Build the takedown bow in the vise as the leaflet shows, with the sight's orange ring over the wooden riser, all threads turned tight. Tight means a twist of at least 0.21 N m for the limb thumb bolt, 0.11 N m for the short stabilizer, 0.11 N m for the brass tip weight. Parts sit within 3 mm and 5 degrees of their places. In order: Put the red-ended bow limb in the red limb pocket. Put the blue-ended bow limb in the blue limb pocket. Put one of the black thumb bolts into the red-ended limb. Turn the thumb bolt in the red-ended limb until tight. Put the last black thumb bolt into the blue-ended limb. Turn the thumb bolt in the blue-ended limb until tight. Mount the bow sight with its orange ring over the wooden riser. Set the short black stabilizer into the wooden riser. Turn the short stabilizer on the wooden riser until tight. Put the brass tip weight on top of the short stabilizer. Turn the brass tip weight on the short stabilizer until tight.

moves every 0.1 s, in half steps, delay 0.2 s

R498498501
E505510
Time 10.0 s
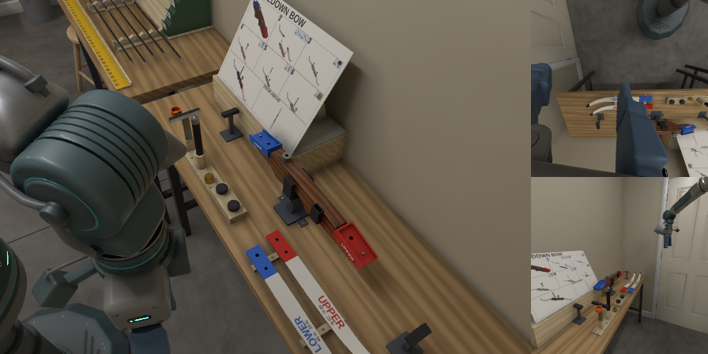C549 R475610294500600501476499597090e387520321

R498496501 E519534
E538568
E556600
E567620
E569624
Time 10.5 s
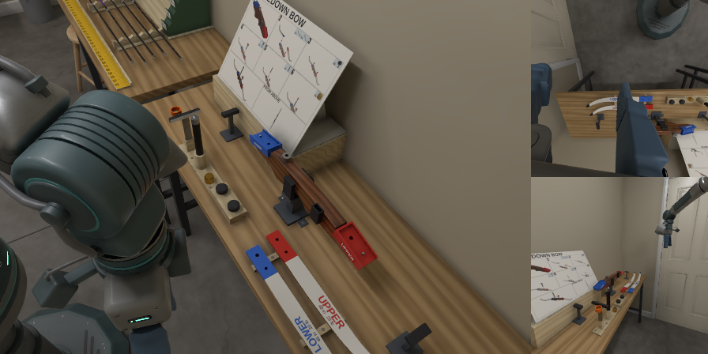C549 R476610294500600501476499597090e387520321

E561609
E544578
hold
hold
hold
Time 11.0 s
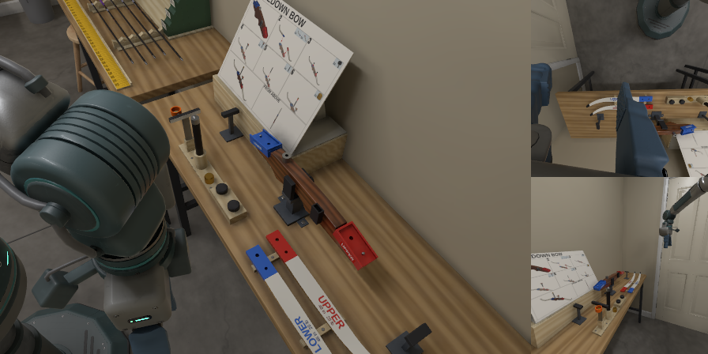C549 R476610294500600501476499597090e387520321

hold
hold
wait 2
B503498500
B511494500
B522488499
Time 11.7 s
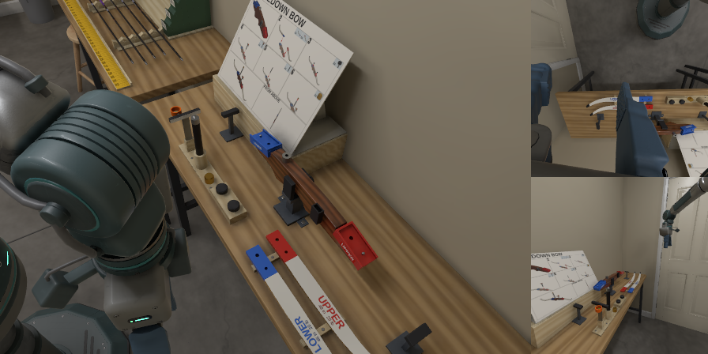C549 R476610294500600501476499597090e387520321

B534481499
B543475499
B551471499
B555469499
B556468499
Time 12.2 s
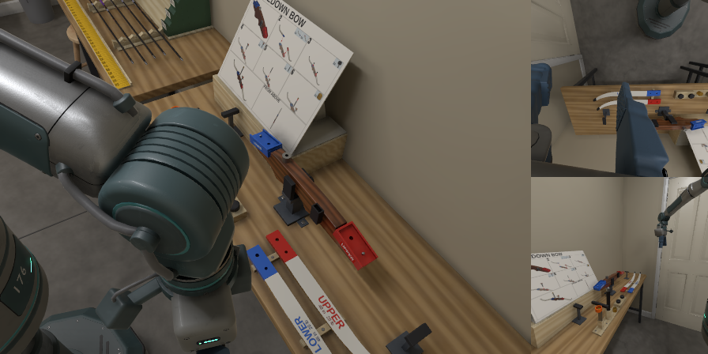C549 R493610289500600501477499597090e402520317

B555469499
B551471499
B544475499
B535480499
B524486499
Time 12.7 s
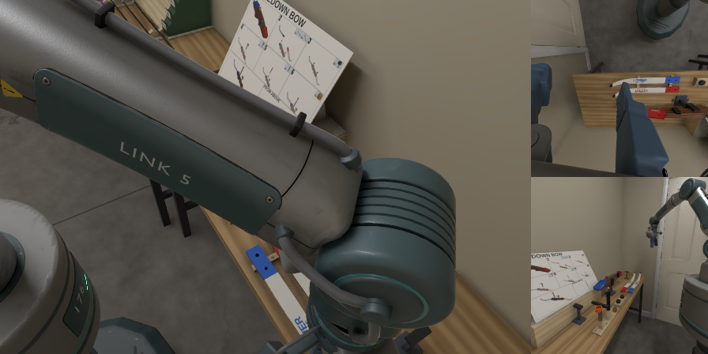C549 R524611279500600501477499597090e433520307

B512493500
hold
hold
hold
hold
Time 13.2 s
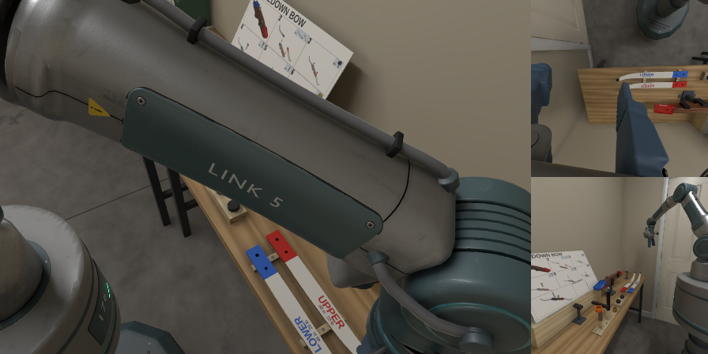C549 R533610276500600501477499597090e445520304

hold
hold
hold
R495492513500500500460
R496490528500498500500
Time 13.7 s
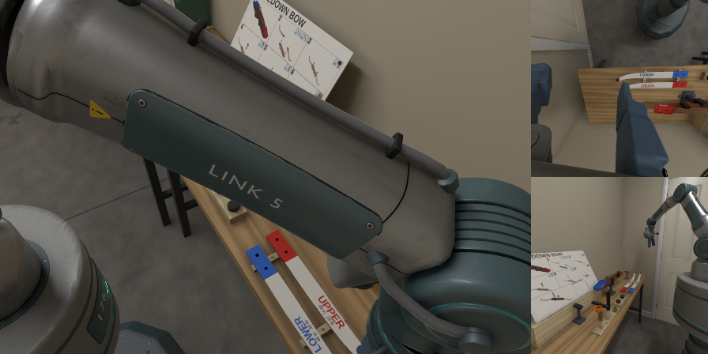C549 R533610276500600501477499597090e445520304

R492508550500494500500
R490534568500484500500
R487560581500466500500
R489572588500448500500
R488580589500436500500
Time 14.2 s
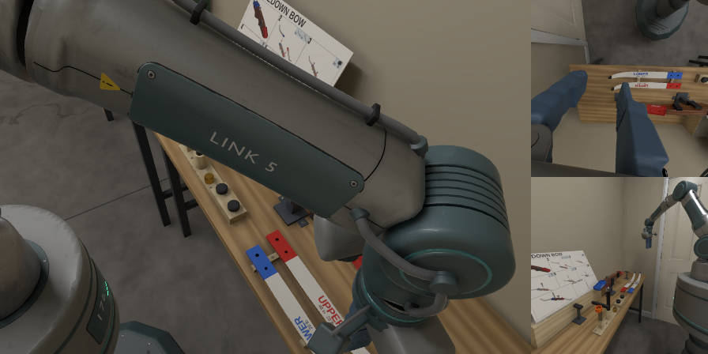C549 R532615287500600501469499595050e444519307

R489582589501430498500
R488584586501426498500
R487586584501426499500
R488588584500426500500
R489588583500428500500
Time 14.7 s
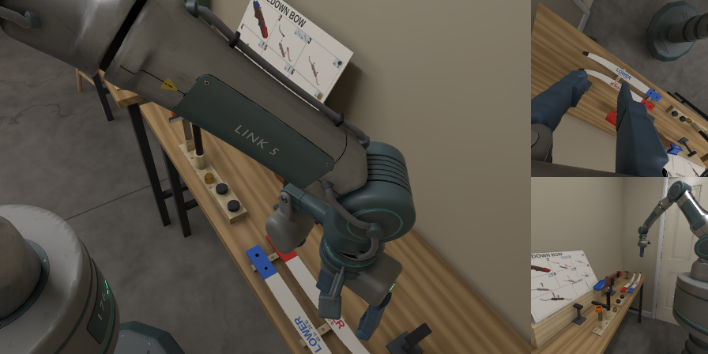C549 R529637310500600500420500560050e448520315

R489588580502428499500
R489590579502426499500
R489592577502426500500
R490594574500428500500
R491594571500434500500
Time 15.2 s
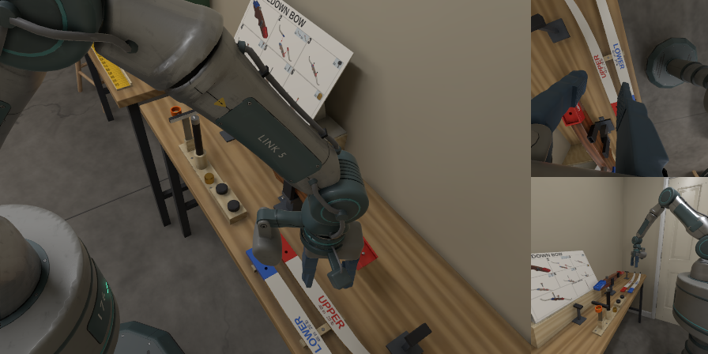C549 R527661331500600500400500497050e458528325

R492594568500442498500
R493590559503460499500
R493582546503478499500
R494564527
R495542511501498498500
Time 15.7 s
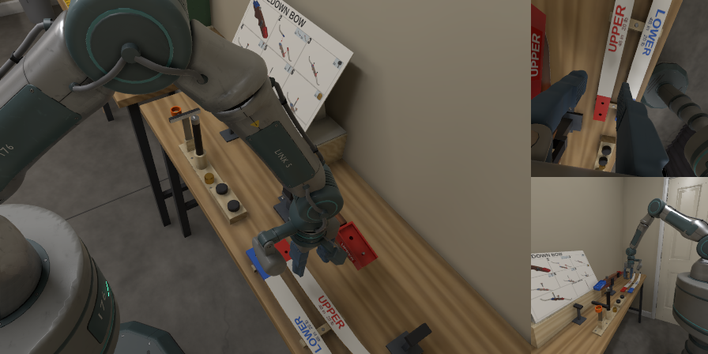C549 R525686349500600500414500449050e471542336

R499518502
hold
hold
hold
hold
hold
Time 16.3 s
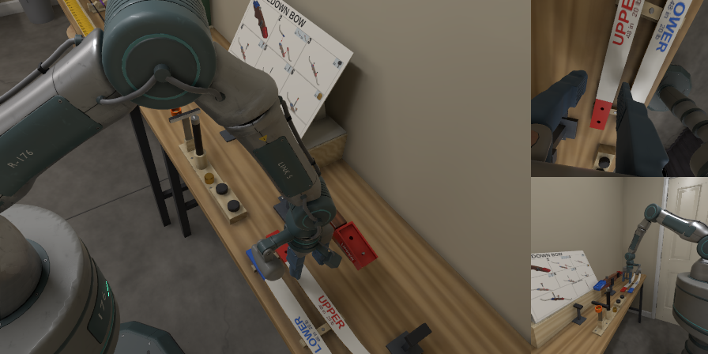C549 R525695351500600500415500447050e475549339

R497494501
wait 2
R498498499
hold
R498500499
R496514500
R494532501
R494542501
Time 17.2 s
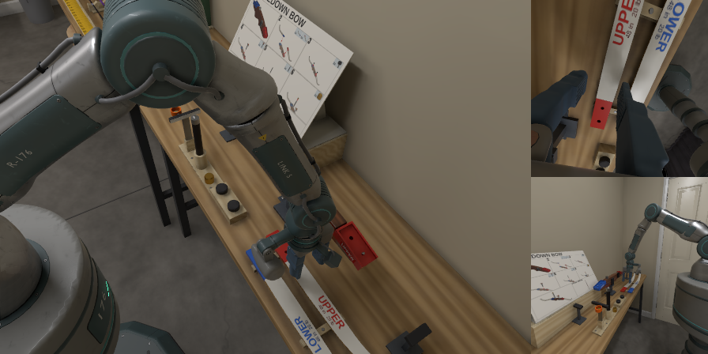C549 R525694351500600500415500448050e475548339

R496542500
R500532500
R502522501
R501510503
R499502502
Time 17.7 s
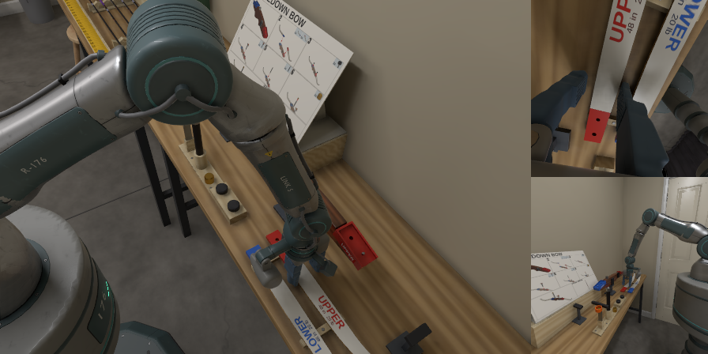C549 R524704351500600500415500448050e479555341

hold
R498498499500500500460
R498498499500500500460
R500498500500500500460
hold
R498496499500500500464
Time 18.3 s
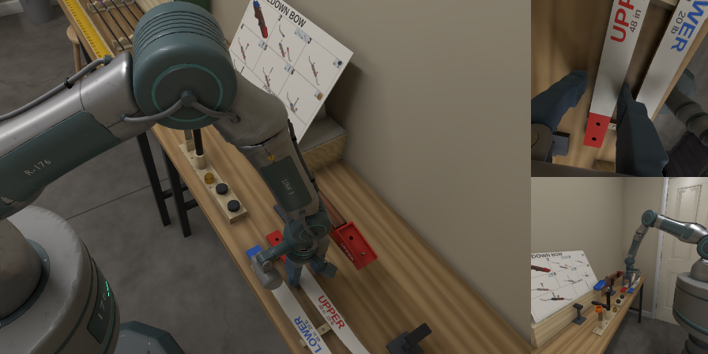C549 R524706351500600500415500448050e480557341

hold
hold
hold
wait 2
R497478501
R496456500
